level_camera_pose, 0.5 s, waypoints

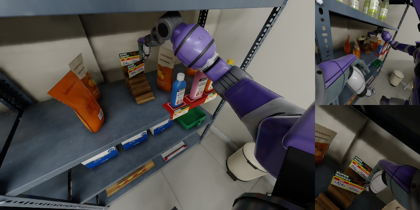R -74 209 553, -20 95 23, -60 -30 74, 0, tips 15 41 123, 17 53 125, 7 44 67, -10 42 59. L -319 174 -97, 70 71 -5, -7 0 -100, 46, tips 15 -16 124, 23 -78 126, 6 -77 125, -10 -40 66. Base. Head -31 44. Camera 388, 0 70 72, 100 0 0
R482552388480595523440470574000t500500500i500500500m500500500r500500500 L420543226570571495493500400046t500500500i500500500m500500500r500500500 B500500500 E500500

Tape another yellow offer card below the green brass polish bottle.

R485551386470594518439466572000t501503499i500497499m500500499 L420543226570571495493500400047i500499500r500500499
